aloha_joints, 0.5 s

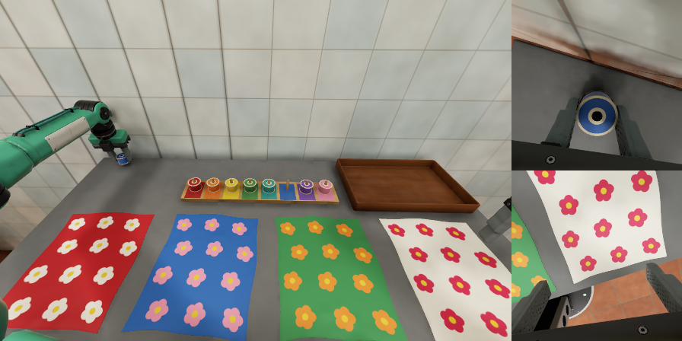R joints 140 76 -122 123 -72 98 -135, 427 -389 211, 0 0 -100, 0 -100 0, 110. L joints 83 59 -83 53 84 -77 11, 698 660 37, 19 7 -98, 29 -96 -1, 41. Torso joints 524. Base. Head 11 39. Camera 139 18 526, 76 15 -63, 20 -98 0
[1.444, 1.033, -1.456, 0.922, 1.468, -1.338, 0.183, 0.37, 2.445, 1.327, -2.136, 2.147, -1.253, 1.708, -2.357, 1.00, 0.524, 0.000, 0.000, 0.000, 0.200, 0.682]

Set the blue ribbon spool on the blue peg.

[1.552, 1.052, -1.463, 1.096, 1.475, -1.458, 0.129, 0.33, 2.446, 1.326, -2.135, 2.146, -1.251, 1.709, -2.357, 1.00, 0.523, 0.000, 0.000, 0.000, 0.200, 0.683]
